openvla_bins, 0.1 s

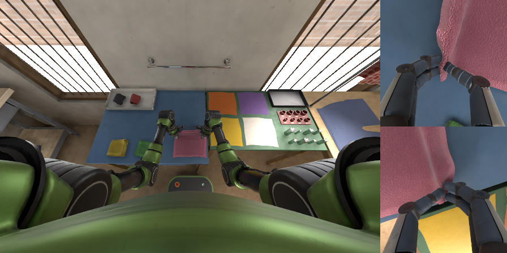R 91 49 971, -16 20 97, 16 -96 22, 0, tips 0 -7 143, 12 9 145, -12 9 145. L -97 48 971, 16 20 97, 16 96 -22, 1, tips 0 7 142, 12 -11 145, -12 -10 145. Base. Head 0 63. Camera 1705, 0 -45 -89

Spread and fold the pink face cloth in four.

128 130 125 134 127 128 0 128 128 128 128 128 128 128 128 128 128 129 125 135 130 129 0 128 128 128 128 128 128 128 128 128 128 128 128 128 128
